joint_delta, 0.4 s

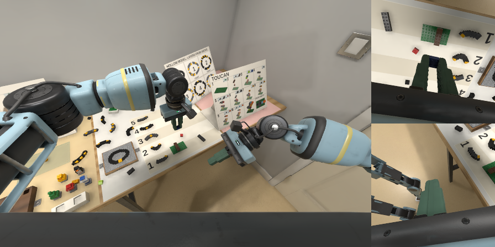R joints 83 55 -80 119 -64 52 -60, 351 -92 170, -22 76 -61, 96 28 0, 0. L joints 105 14 -92 81 87 -87 -86, 517 35 163, 0 0 -100, -46 89 0, 15. Torso joints 470. Base. Head 0 48. Camera 147 -1 588, 67 0 -74, 0 -100 0

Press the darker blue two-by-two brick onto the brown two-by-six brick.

R500502500503500499500500 L501499500501500499502486 B486494514
